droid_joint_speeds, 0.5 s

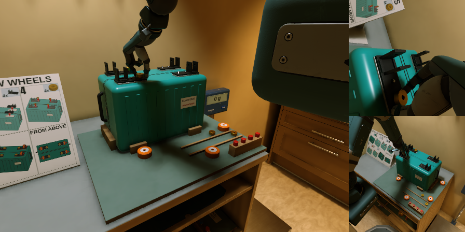R joints 0 40 115 -14 -25, 613 2 266, 9 -25 -96, 94 34 0, 14, tips 16 27 125, 15 68 126, 6 43 74. Torso joints 853. Base. Camera 57 334 399, 69 -60 -41, -65 -76 1

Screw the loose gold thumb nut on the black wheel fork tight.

[0.00, 0.00, -0.01, 0.02, 0.07, 1.00, 0.002, 0.013, -0.003, 0.003, -0.017, -0.005, 0.000, 0.000, -0.008, 0.000, 0.000, 0.000, 0.000]
